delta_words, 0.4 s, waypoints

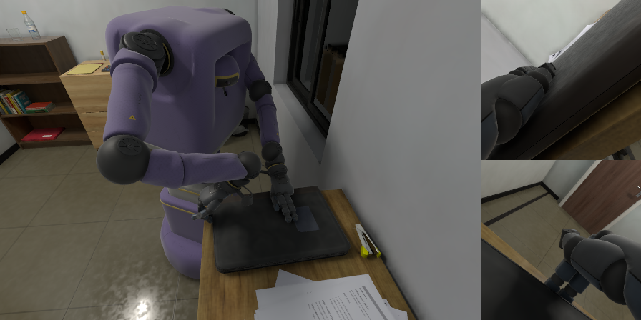R -101 552 445, -8 100 -2, -99 -9 -9, 0, tips 44 84 67, 26 41 107, 7 41 107. L 113 594 493, 9 90 -43, -20 44 88, 25, tips 46 -90 63, 26 -130 85, 7 -130 85. Camera 569, -2 61 79, 100 3 0

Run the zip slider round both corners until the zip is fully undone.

R right 10 near 60 cw 1 tipleft 2t501500500i500496498m500496498 L right 2 down 17 away 7 tipaway 3 ccw 1 close 14t499501501i500510510m500510510
